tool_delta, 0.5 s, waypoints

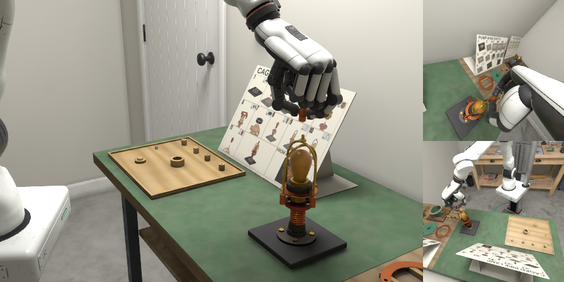R 171 275 861, -1 100 1, 82 1 -57, 5, tips 25 48 154, 26 84 157, 9 64 89, -15 61 79, -31 60 72. Camera 554, 0 35 94, 100 1 0

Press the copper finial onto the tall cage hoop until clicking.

R500501515498500500495t501507498i501493497m500500500r500501499l501500500
